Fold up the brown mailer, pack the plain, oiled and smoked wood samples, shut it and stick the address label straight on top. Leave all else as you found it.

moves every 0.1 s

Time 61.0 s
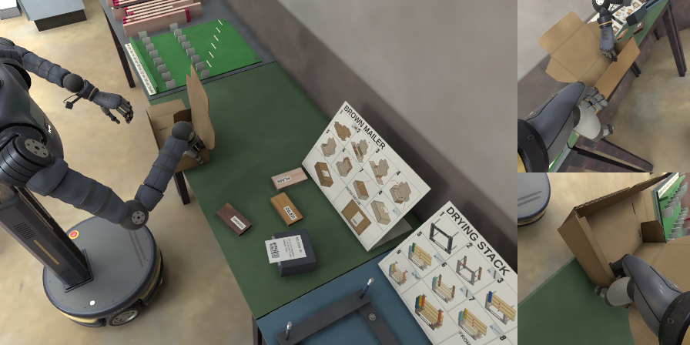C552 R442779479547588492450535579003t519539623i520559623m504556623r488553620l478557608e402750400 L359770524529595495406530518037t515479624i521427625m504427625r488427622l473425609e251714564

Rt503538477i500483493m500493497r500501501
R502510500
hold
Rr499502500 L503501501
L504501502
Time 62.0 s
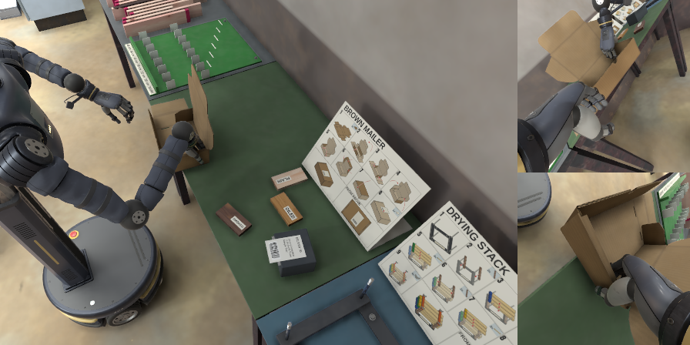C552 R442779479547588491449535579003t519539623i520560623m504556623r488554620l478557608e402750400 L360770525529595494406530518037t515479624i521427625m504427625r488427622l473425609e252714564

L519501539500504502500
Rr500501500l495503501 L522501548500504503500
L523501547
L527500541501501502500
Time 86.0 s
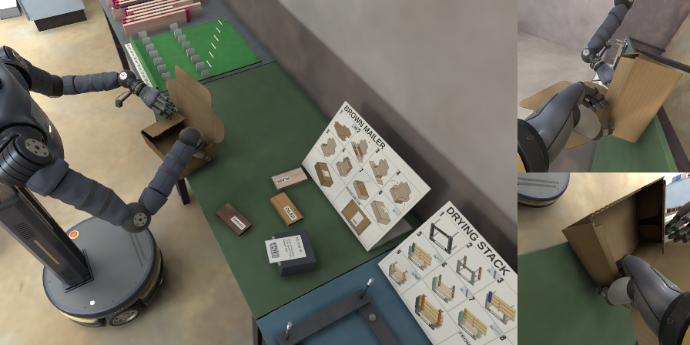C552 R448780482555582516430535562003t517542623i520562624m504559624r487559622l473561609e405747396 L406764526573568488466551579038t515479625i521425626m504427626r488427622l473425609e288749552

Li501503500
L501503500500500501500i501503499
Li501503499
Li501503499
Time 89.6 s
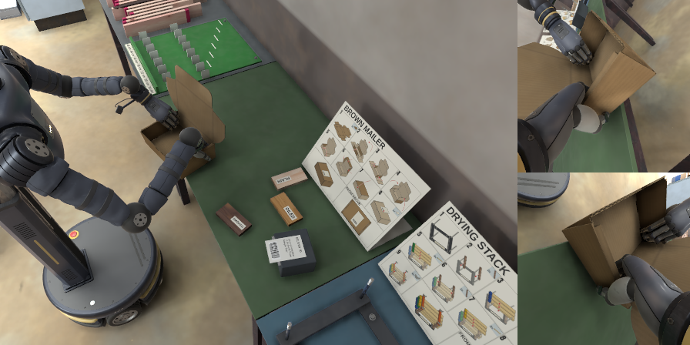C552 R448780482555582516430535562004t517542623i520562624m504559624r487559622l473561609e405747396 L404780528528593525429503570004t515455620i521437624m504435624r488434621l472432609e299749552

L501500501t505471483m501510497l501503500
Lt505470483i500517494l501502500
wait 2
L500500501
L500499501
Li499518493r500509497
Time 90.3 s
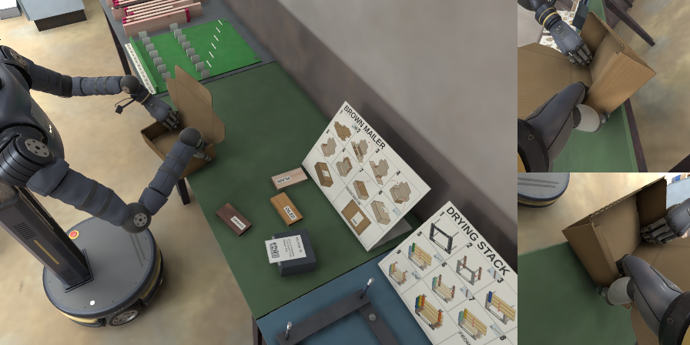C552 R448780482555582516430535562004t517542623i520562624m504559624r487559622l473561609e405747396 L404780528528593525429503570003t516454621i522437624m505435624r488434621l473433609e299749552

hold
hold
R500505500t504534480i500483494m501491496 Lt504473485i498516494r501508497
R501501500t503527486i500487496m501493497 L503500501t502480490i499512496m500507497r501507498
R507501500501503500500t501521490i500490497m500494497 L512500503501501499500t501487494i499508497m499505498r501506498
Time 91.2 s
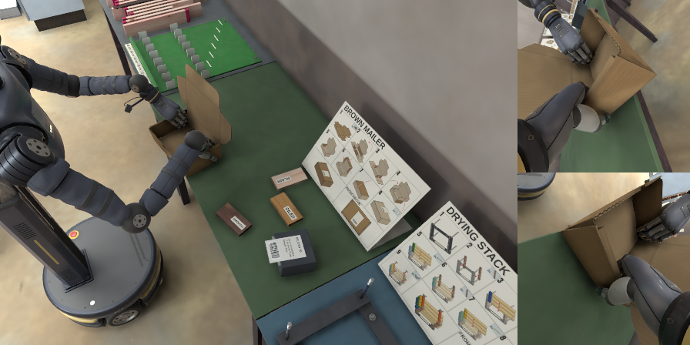C552 R455779482556581516436530571005t516541623i520563624m504560625r487559622l473561609e404748396 L414780530532591527432502574006t515457622i521437624m504435625r488435621l473433609e308749552

R517501501506507500500t501510496m500497499 L526500505503504496500
R516501501506507499500t501509497i500497499 L525500505502504496500t501494499
R516501500506507499500 L525500504502503496500
R516501500506507500500t501509497i500498500 L525500504503503497500
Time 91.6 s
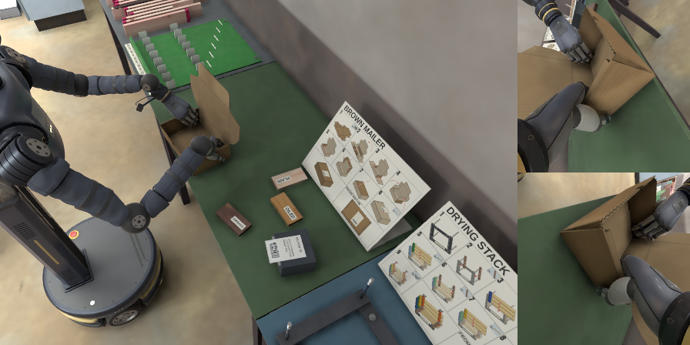C552 R463780482558580517445523580006t516540623i520562624m504560625r487559622l473561609e403748396 L426780533539588529437502577007t515459624i521437624m504436625r488436621l473434609e317747551

R516501500506506500500t501509497m501498499 L525501504503504497500i500502500m500502500r500502499
R517501501506506500500 L526500505503504496500
R517500501507507500500t502508497m500497499 L526500505503504496500t501490496r500500501
R517500501507507499500m500496499r501499500l500499500 L526501504503504497500t501489496i500502500m500502499
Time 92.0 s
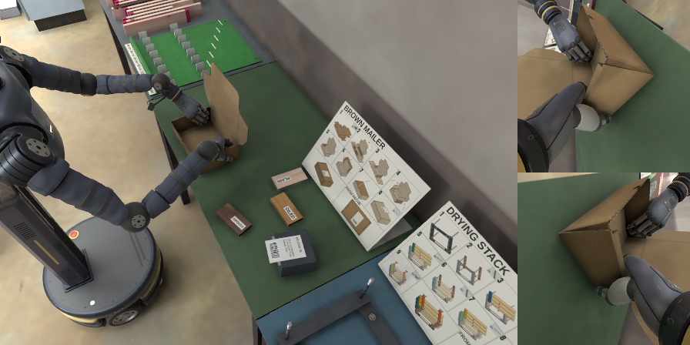C552 R470780482559579519452516586006t516541623i521562624m504561625r487559622l473561609e403749397 L436780535544585531441501581007t515459624i521438624m504437625r488436621l473434609e326744549

R516501500506507499500t502509497r501497499 L525501504503503497500r500501500
R516500500506507500500 L525500504503503497500r500503499
R517500500506507500500 L525500504503504497500
R518501501506507500500 L525501505502504497500
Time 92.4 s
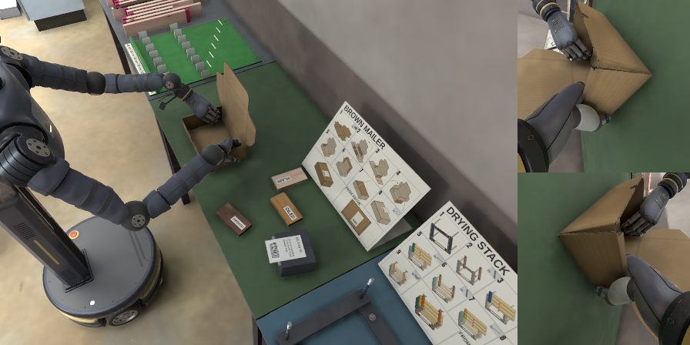C552 R477780482561577519461508592006t516540623i520561624m504560625r488560622l473560609e403749398 L447780538549581532446500584006t515459624i521438625m504436625r487435622l473434609e336740546

R517501501507506499500 L524502505502503496500t501491497
R514503500506505498500 L520503504503503495500
R510507499505504497500m500497499 L515506503504502495500
R506512499504502496500r500497499 L508511502504501494500
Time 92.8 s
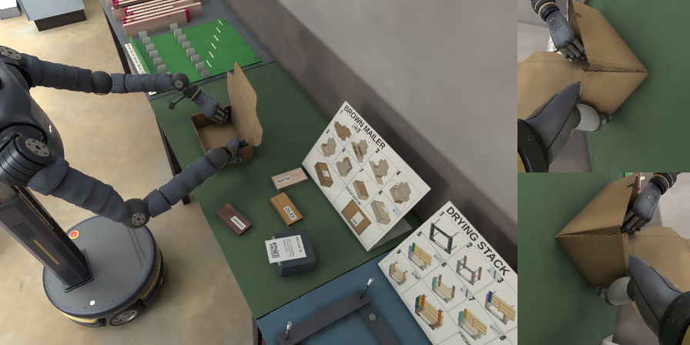C552 R483779482564575520470500595006t517539624i520561624m504560625r488560622l473560609e403749400 L457780539555577532450500587006t516459624i521438625m504436625r487435622l473434609e343737542

R504519499504500494500m500498499 L503516502503500492500
R503525499503499493500 L502522502503500492500t498490496
R502530498502499493500t498511497 L501528502504501492500t498489496r500501500
R502531498t498511496m500498499 L499529502504501494500
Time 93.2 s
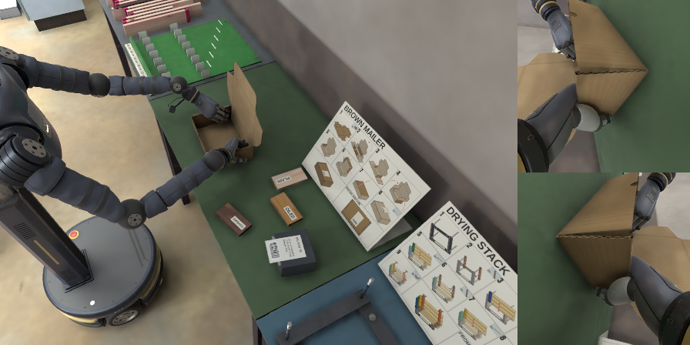C552 R484779483568570521473498596007t518537624i520561624m504560625r488560623l473561609e401750401 L459779539562570535449502586007t518461624i521440625m504438624r488436621l473434609e342739541

Lr500501500
hold
R503530498502497494500
hold
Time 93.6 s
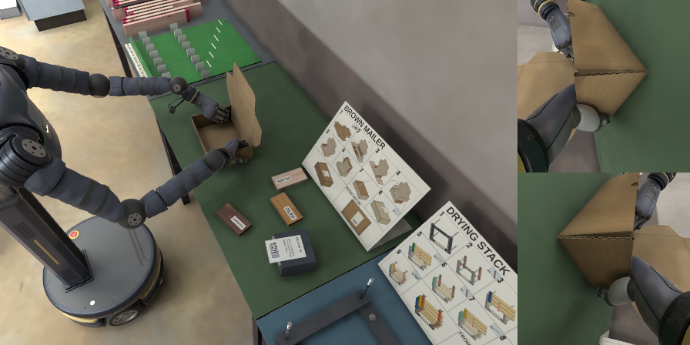C552 R484780483568571521473498596007t516538624i520561624m504560625r487560623l473561609e401750401 L458780539561571536449501586007t516460624i521439625m504438624r487436622l473434609e342739541

hold
hold
R502523498502496497500t500506499m500499500r500498499l500499500 L500522502501504497500t500494498m500501500
R502517499501495499500t501500500m500499500r500499500l500500501 L501517502500505499500t501500500i500501500m500501500r500501500
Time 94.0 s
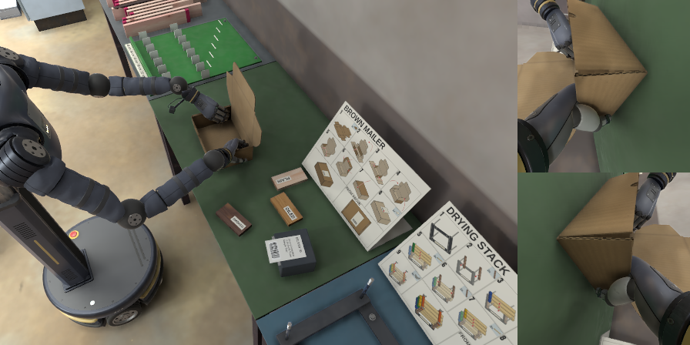C552 R483780483567572520473498596008t516537624i520561624m504560625r487561623l473561609e402750401 L458780539560572535449501586007t516460624i521440625m504438624r487436622l473434609e343739541

R502511500502495500500t501499500i500502500m500502500r500502500l500502500 L501510501499505499500t501501500i500498500m500498500r500498500l500498500
R502505500502496501500t501498499i500503500m500504500r500504500l500503500 L501504501498506499500t501502500i500496500m500496500r500496500l500497500
R502498500501496502500t501498499i500505500m500505500r500505500l500505499 L502498502497505500500t501502499i500495500m500495500r500495500l500495500
R500491500501496502500t501491500i500509501m500508500r500510500l501508500 L501491501496504501500t501510499i500491500m500492500r500492500l500492500
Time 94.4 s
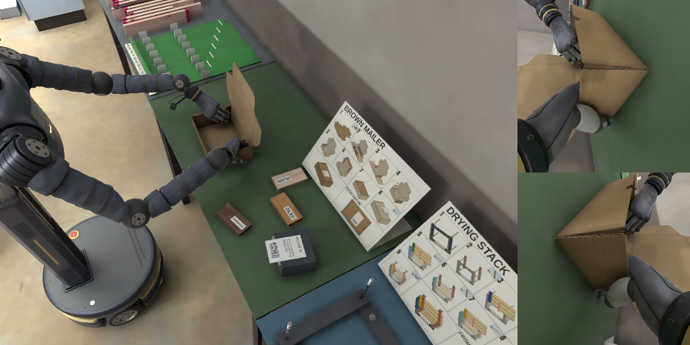C552 R483780483562575522469497595014t516534624i520564624m504563625r487564622l473564610e403749400 L459780539559575529454502589014t516465625i521436624m504434624r487433622l473431609e343737542

R495481499501497503500t500487500i500510501m500509500r500510499l500510500 L496482498496504502500t499517499i500490501m500490501r500492500l500491500
R489473497500498503500i500506501l499509500e502497496 L489474495497502502500t499513500i500494501m500494501r500496500l500496500
R485468496499499503500t499495500m500504500 L486468494498501503500t499506500m500499500l500501500
R484468495499500504500 L485467493499500504500l500502500
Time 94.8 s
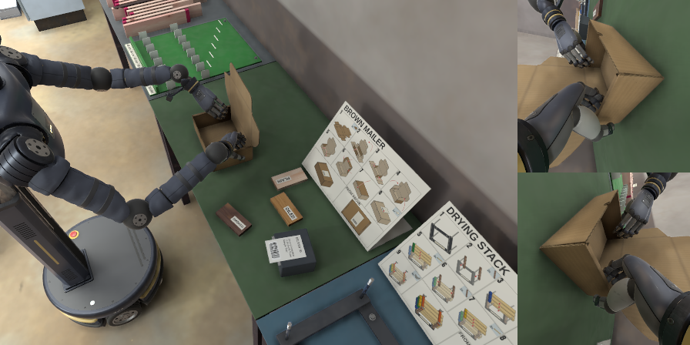C552 R479769482557578524467496594035t516522624i521573625m504572625r487574621l473575609e405747398 L455769537557579523457505590037t515479624i521428625m504426625r487426622l473424609e342735547

R486468495499500504500 L486467493499500504500m500501500
R487470496498500504500r500499500 L487470493498500504500
R492481498 L492481497
hold
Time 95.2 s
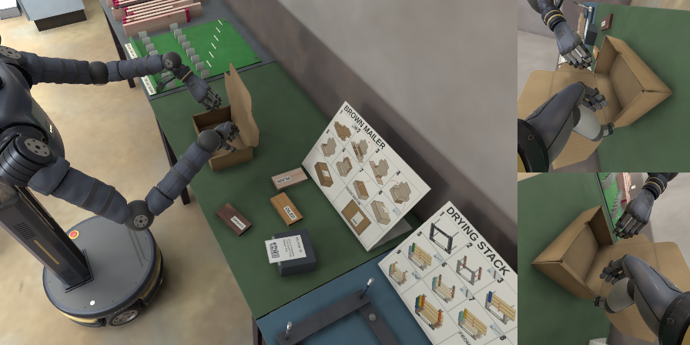C552 R474757480553582522467496594036t515521624i521573625m504573625r487573621l472575609e407745396 L450757534553582522457504590037t515479624i521428625m504427625r487427622l473425609e340732551

R500501500
hold
hold
hold
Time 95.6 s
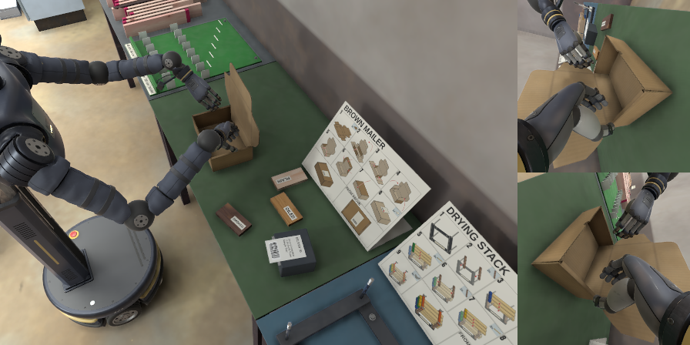C552 R474757480553582522467496594036t515521624i521573625m504573625r487573621l472575609e407745396 L450757534553582522457504590037t515479624i521428625m504427625r487427622l473425609e340732551

L499500499
L499500498
hold
hold
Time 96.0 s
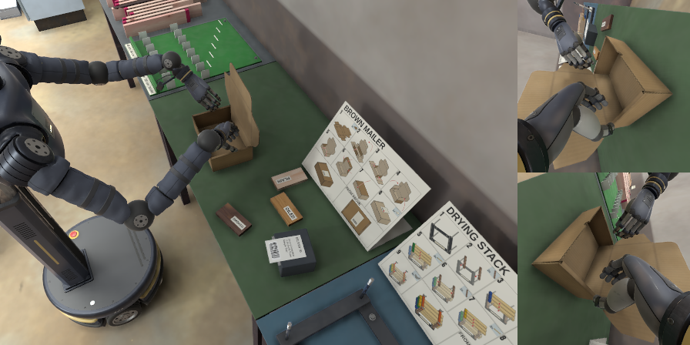C552 R474757480553582522467496594036t515521624i521573625m504573625r487573621l472575609e407745396 L450757534553582522457504590037t515479624i521428625m504427625r487427622l473425609e340732551

hold
R494502487501506504500t500491500i500508500m500509500r500509500l500507500 L479499505499499501500
R488503474501512508500t500483500i500517500m500517500r500516500l501514500 L459497510499498502500
R484503469501514509500t500480500i500519500m500519500r500517500l501516498 L451497511499498502500
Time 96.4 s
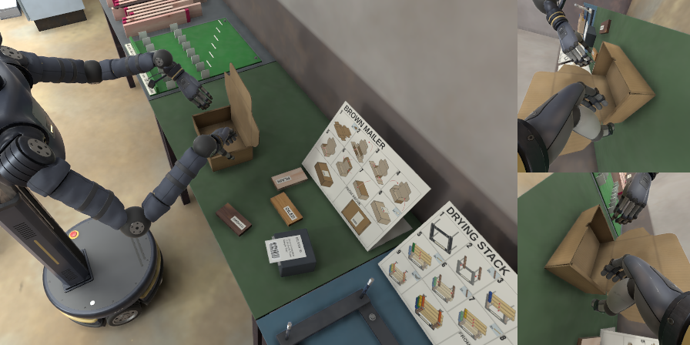C552 R472758474550585518476494597053t515513624i521581626m504582625r487581622l472584610e405747392 L441756536552583522455504589037t515479624i521428625m504427625r487427622l473425609e332734555

R484503470501514509500r500513500 L451496510499498502500
R486505470501514509500l499505498e482510482 L452497510499497502500
R487505470501514509500t500498500 L453498511499497503500
R487504469501514509500 L453498511499498503500
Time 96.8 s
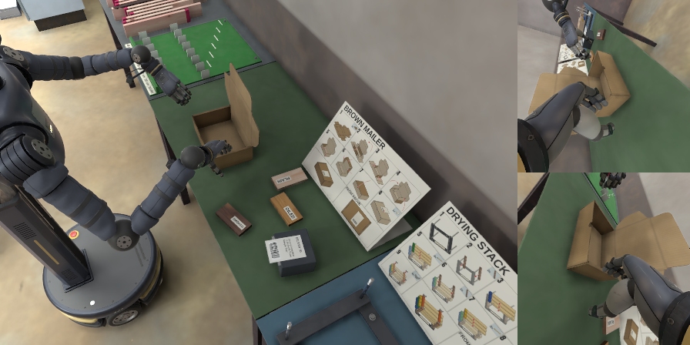C552 R465760461541591510499490599079t515500624i521593625m504594625r487594622l473592608e397751383 L420755540548584523452504587037t515479624i521428625m504427625r487427622l473425609e312735563

R486504469501514509500 L453496511499498502500
R486505470500514509500 L452496511499497502500
R486504470500514509500l500503499 L456497510499497503500
R486504470501514510500 L474499506
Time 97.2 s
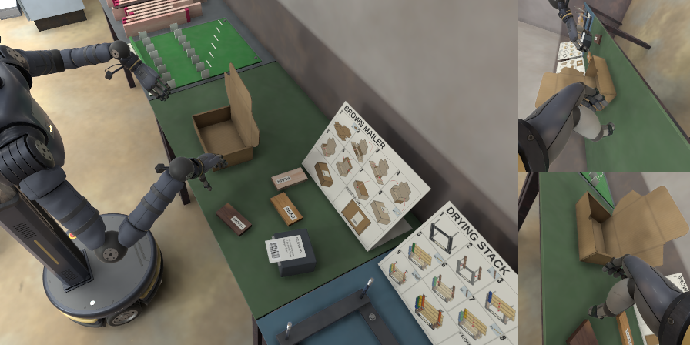C552 R458762447529596503522490597079t515500624i521593625m504594625r487594622l473593608e389753374 L399753545545586524448504585037t515479624i521428625m504427625r487427622l473425609e292731569

R487505469501514510500e481505486 L492500502
R488506469501514509500e481505487
R487505469501514509500e481504487
R486504469500514509500
